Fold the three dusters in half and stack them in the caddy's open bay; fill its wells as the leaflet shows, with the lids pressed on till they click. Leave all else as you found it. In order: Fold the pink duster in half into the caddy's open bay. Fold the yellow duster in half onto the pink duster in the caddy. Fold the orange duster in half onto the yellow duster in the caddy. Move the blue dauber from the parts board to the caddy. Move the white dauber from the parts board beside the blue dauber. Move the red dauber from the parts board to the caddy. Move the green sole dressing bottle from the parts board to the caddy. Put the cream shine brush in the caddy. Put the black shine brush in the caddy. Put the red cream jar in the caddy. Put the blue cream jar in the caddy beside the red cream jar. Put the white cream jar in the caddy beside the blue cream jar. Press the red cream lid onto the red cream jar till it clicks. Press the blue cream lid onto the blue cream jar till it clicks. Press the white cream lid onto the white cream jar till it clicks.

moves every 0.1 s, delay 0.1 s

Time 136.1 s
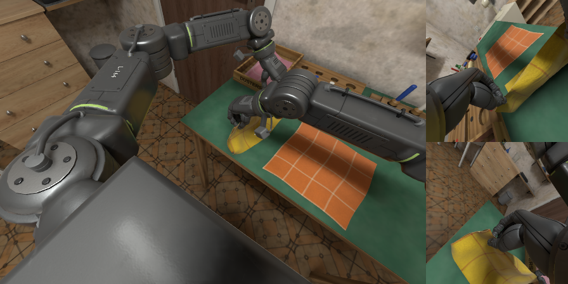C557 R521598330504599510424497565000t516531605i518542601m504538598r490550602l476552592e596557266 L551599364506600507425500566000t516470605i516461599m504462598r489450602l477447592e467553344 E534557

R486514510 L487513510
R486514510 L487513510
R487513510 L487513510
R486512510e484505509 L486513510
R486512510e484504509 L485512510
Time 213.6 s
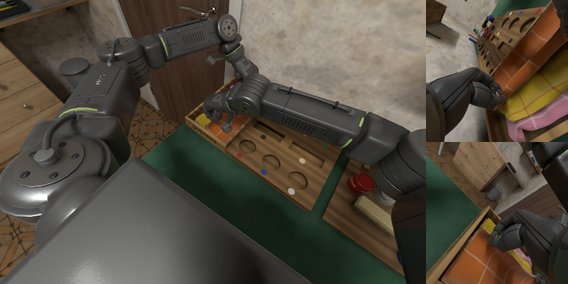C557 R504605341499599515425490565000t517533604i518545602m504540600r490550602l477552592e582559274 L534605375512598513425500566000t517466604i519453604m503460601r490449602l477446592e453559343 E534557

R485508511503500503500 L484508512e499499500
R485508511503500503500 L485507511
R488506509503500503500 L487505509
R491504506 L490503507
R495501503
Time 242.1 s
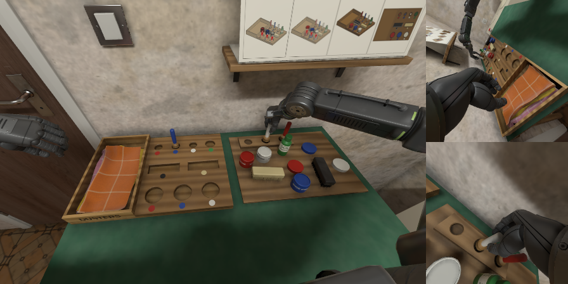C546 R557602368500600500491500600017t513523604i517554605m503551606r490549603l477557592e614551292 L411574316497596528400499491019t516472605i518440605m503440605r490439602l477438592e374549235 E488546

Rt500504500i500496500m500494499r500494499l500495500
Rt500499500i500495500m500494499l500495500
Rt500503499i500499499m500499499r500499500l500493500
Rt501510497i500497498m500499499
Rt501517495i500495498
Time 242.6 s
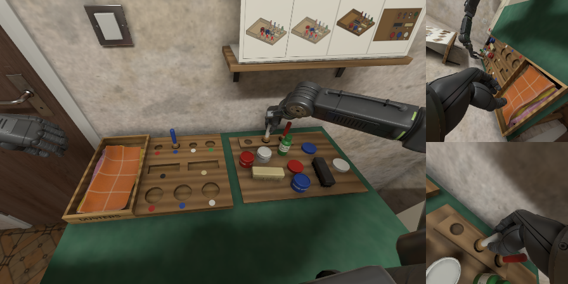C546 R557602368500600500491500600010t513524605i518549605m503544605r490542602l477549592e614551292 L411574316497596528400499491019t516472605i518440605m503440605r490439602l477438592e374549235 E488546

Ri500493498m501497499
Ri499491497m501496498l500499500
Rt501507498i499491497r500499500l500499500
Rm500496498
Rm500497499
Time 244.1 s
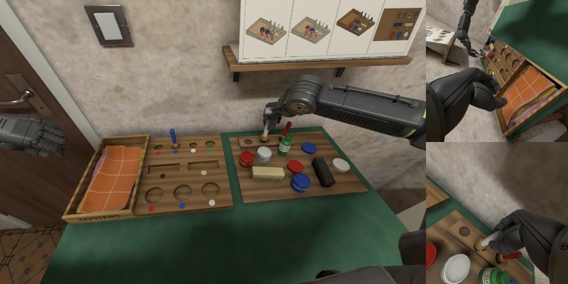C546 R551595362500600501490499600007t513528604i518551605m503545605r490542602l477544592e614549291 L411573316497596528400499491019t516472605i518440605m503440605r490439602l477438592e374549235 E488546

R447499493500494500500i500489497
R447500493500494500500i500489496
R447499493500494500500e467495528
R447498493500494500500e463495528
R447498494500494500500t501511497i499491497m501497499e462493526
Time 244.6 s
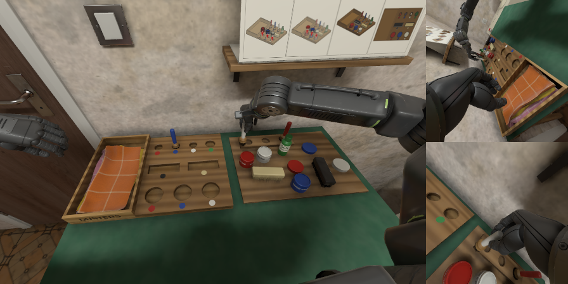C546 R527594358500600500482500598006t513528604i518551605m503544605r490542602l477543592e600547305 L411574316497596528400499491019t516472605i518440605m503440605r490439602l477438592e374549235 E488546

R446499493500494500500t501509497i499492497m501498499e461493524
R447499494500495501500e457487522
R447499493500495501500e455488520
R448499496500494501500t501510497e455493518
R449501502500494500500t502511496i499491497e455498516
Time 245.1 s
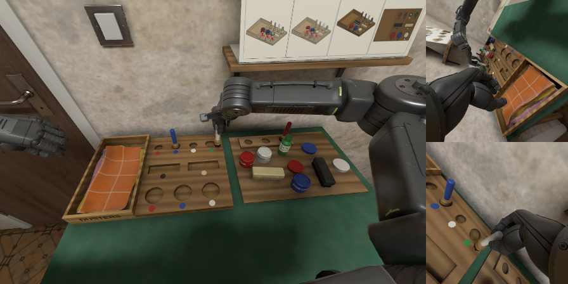C546 R505594357500600500474500597007t513528604i518551605m504545605r490542602l477543592e583543315 L411574316497596528400499491019t516472605i518440605m503440605r490439602l477438592e374549235 E488546

R452502511501494500500e455502514
R460503514501495501500t502513496m500497499e463504510
R471503513501496501500t501514496i499490497
R484501508
R494500503i499489496
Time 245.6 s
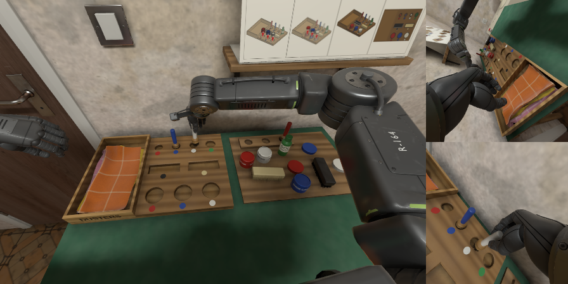C546 R488595361500600500467500594007t513528604i518551605m503545605r490542602l477543592e570543319 L411574316497596528400499491019t516472605i518440605m503440605r490439602l477438592e374549235 E488546

Rm500496498
hold
hold
hold
hold
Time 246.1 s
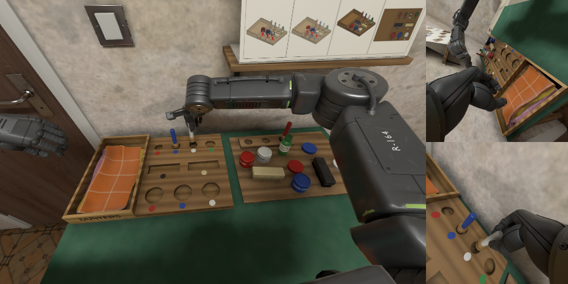C546 R486595362500600501466499594006t513528604i518551606m503544605r490542602l477543592e568544320 L411574316497596528400499491019t516472605i518440605m503440605r490439602l477438592e374549235 E488546

R502499499
R503499499
hold
hold
hold
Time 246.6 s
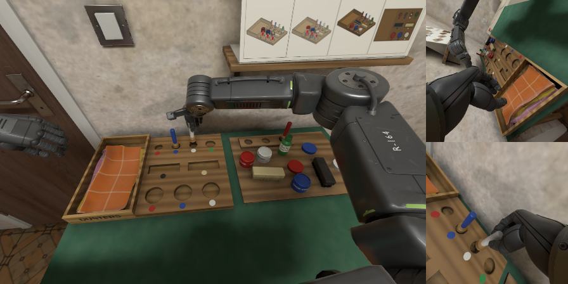C546 R486595362500600501466499594006t513528604i518551606m503544605r490542602l477543592e568544319 L411574316497596528400499491019t516472605i518440605m503440605r490439602l477438592e374549235 E488546

R501500499
R501502499499499500500
R501504498
R501506498
R502507499
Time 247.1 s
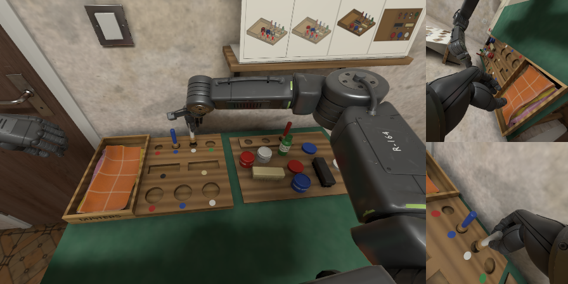C546 R486596361500600500466500594006t513528604i518551606m503544605r490542602l477543592e568544320 L411574316497596528400499491019t516472605i518440605m503440605r490439602l477438592e374549235 E488546

R502507499
R502507499
R501506499
R501506499
R501506499
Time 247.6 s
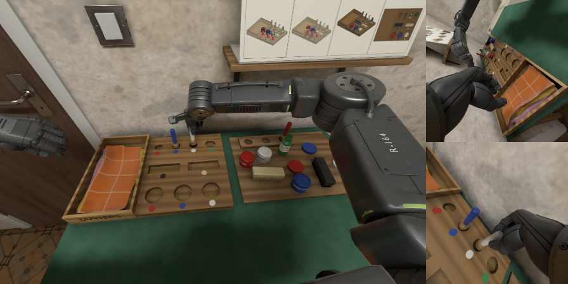C546 R487599361500600500465500594006t513528604i518551605m503544605r490542602l477543592e568546320 L411574316497596528400499491019t516472605i518440605m503440605r490439602l477438592e374549235 E488546

R501507499
R501506499t502513495i499489496m501498499
hold
R501499499
hold
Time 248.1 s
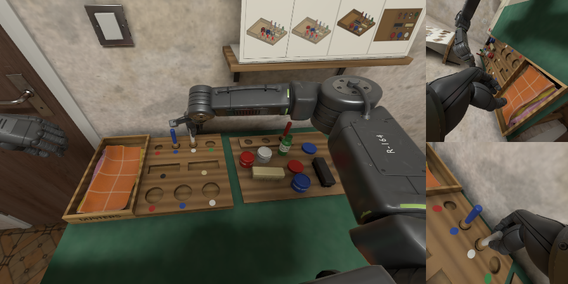C546 R487602361500600500465500594007t513528604i517551605m503544605r490542602l477543592e568547320 L411574316497596528400499491019t516472605i518440605m503440605r490439602l477438592e374549235 E488546

hold
hold
hold
hold
Rt501511497i500490497
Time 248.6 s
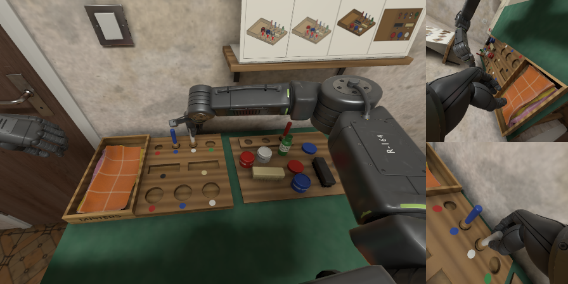C546 R487601361500600500465500594007t513528604i517551605m504544605r490542602l477543592e568547320 L411574316497596528400499491019t516472605i518440605m503440605r490439602l477438592e374549235 E488546

Rt501505499i500496499m500499500
Rt500499500i500501500m500501500
Rr500501500l500501500
Rt500498500i499502500m500502500r500503500l500503500
Rt500498500i500502500m500503500r500504500l500504500
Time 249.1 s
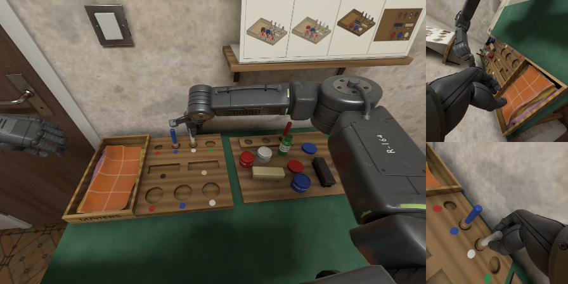C546 R487601361500600500465500594010t513526604i518552606m504545605r490542602l477544592e568547320 L411574316497596528400499491019t516472605i518440605m503440605r490439602l477438592e374549235 E488546

Rt500496500i500504500m500506500r500506500l500505500
Rt500491500i500509500m500513500r500515500l500514500
Rt500490500i500510500m500513500r500518500l500518500
Rt500493500i500507500m500512500
Rr500508500l500509500
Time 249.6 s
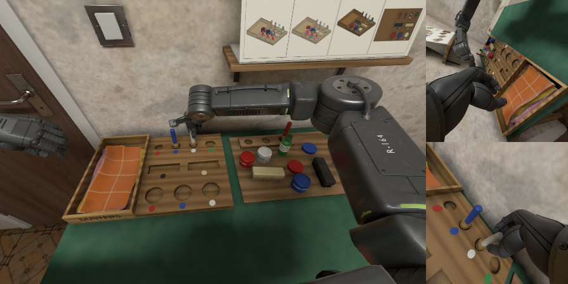C546 R487601361500600500465500594030t513517604i517562606m504559605r489559602l476560592e568547320 L411574316497596528400499491019t516472605i518440605m503440605r490439602l477438592e374549235 E488546

hold
hold
hold
hold
R508499502500502500500
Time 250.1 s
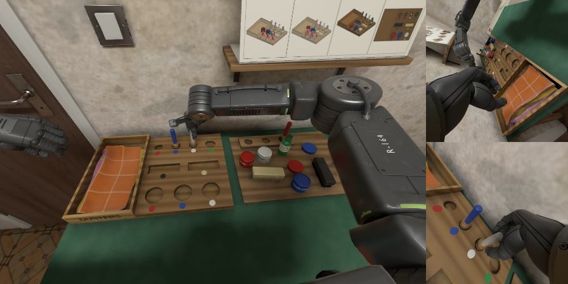C546 R487601361500600500465500594035t513515604i518564606m504563605r489564602l476566592e568547320 L411574316497596528400499491019t516472605i518440605m503440605r490439602l477438592e374549235 E488546

R517498504500504500500
R531498506500508500500
R542497505500511500500
R549497504500514500500
R551497503500515500500e534497489
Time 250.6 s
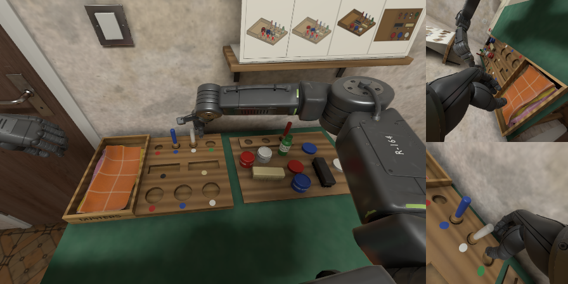C546 R497601363500600500474500597035t513515604i518564606m504563605r489564602l476566592e577547318 L411574316497596528400500491019t516472605i518440605m503440605r490439602l477438592e374549235 E488546

R544498502500514500500e528497490
R535499501500511500500e519492492
R521499500500507500500
R511499499
hold
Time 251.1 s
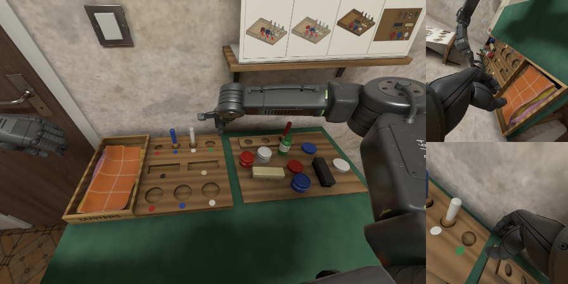C546 R512600364499600500491500600035t513515604i518564606m504563605r489564602l476566592e586545314 L411574316497596528400499491019t516472605i518440605m503440605r490439602l477438592e374549235 E488546

hold
hold
R510499500
R521500502
R536500503
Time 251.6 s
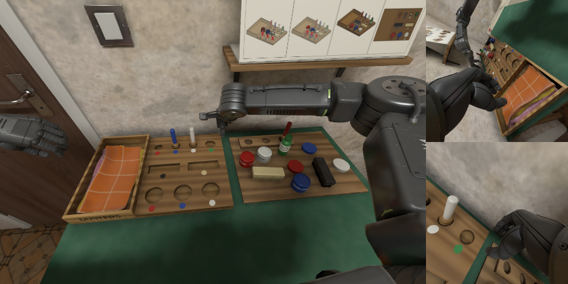C546 R512600364500600500491500600035t513515604i518564606m504563605r489564602l476566592e586545314 L411574316497596528400499491019t516472605i518440605m503440605r490439602l477438592e374549235 E488546

R546500504
R552500504e536500478
R554500505
R554500505500501499500
R554500505
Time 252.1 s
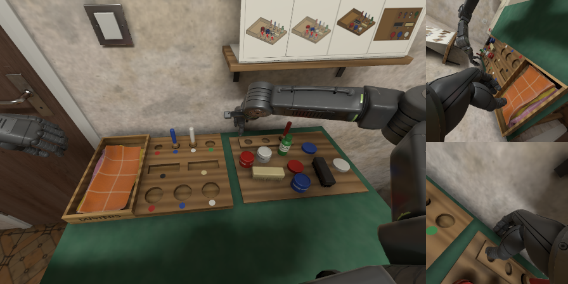C546 R530600365500600500491500600035t513515604i518564606m504563605r489564602l476566592e599545306 L411573316497596528400499491019t516472605i518440605m503440605r490439602l477438592e374549235 E488546

R554499504
R554499504
R554500504
R554501505
R554501505e520502475
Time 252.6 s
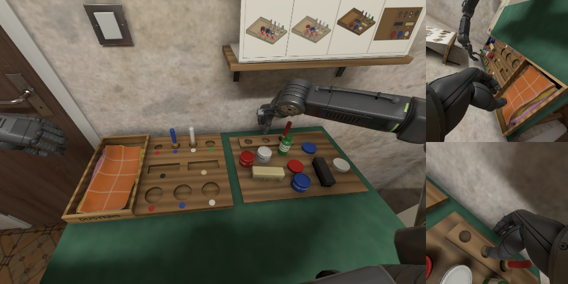C546 R553600367500600500492500600035t513515604i518564606m504563605r489564602l476566592e612548294 L411573316497596528400499491019t516472605i518440605m503440605r490439602l477438592e374549235 E488546

R552502504
R544502503
R533502502
R520500501
hold
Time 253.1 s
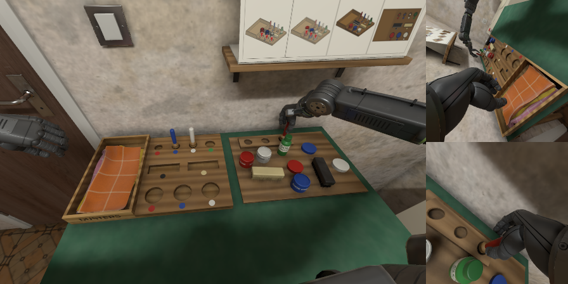C546 R572602369500600500492500600035t513515604i518564606m504563605r489564602l476566592e619549285 L411574316497596528400499491019t516472605i518440605m503440605r490439602l477438592e373549235 E488546

hold
hold
hold
hold
hold
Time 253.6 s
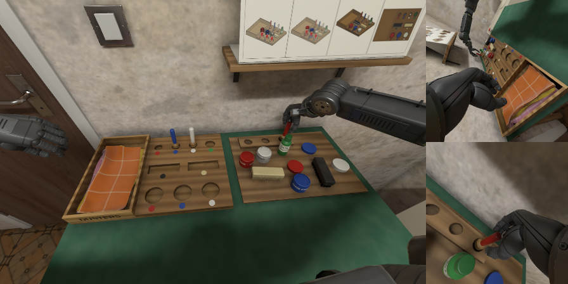C546 R575602369501600500492500600035t513515604i518564606m504563605r489564602l476566592e620550284 L411574316497596528400499491019t516472605i518440605m503440605r490439602l477438592e374549235 E488546

R499500499
R498500499
hold
hold
R500499499
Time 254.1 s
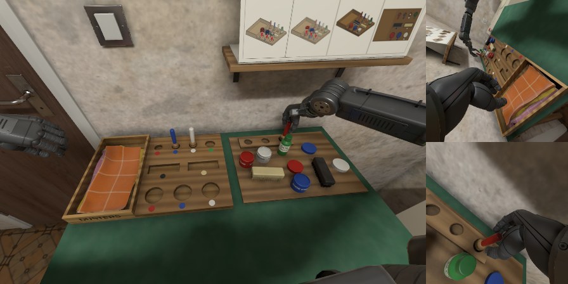C546 R574602369501600500492500600035t513515604i518564606m504563605r489564602l476566592e620550284 L411574316497596528400499491019t516472605i518440605m503440605r490439602l477438592e374549235 E488546

hold
hold
Rt500505500i500494500m500495500r500495500l501496500
hold
Rt500505500i500493500m500495500r500495500
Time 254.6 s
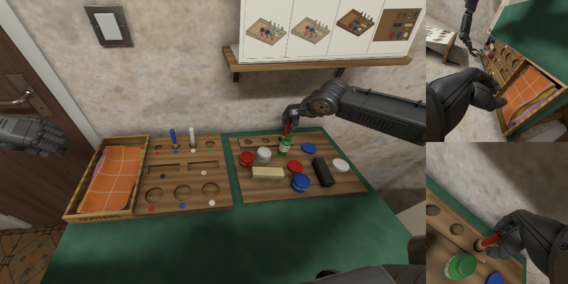C546 R574602369501600500492500600034t513516604i518563606m504563605r489563602l476565592e620550284 L411574316497596528400499491019t516472605i518440605m503440605r490439602l477438592e374549235 E488546

Rt500504500i500493500m500494500r500495500l500496500
Rt500504500i500493500m500495500r500495500l500496500
Ri500493499m500494499r500495500l500496500
Rt500504500i500493499m500494499r500495500l500495500
Rt500504500i500494500m500495500r500495500l500495500
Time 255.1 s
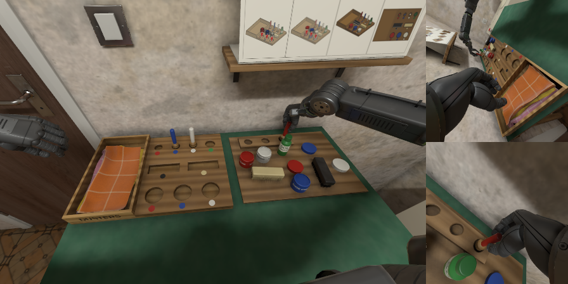C546 R574602369501600500492500600016t513523604i518551605m504553605r489554602l477558592e620550284 L411574316497596528400499491019t516472605i518440605m503440605r490439602l477438592e374549235 E488546

Ri500495500m500496500r500495500l500495500
Rt500499500i500501500m500496501r500495500l500494500
Rm500495500r500495500l500494500
Rm500495500r500495500l500494500
Rt500503499i500498499m500498499r500494500l500493500
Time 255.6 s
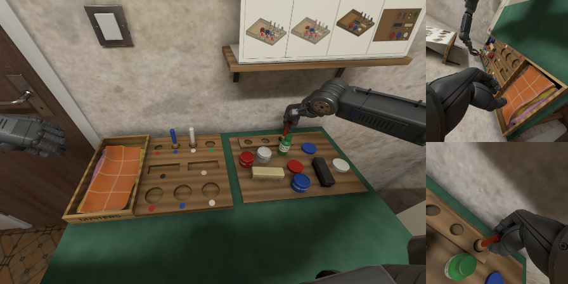C546 R574602369501600500492500600012t513523605i518549606m504546606r489547602l477550592e620550284 L411574316497596528400499491019t516472605i518440605m503440605r490439602l477438592e374549235 E488546

Rt500508498i500495499m500500499
Rt500510498i500494499
Rm500499499
Rt501509498i499494498m500497499
Rt501510497i499493497m500496498
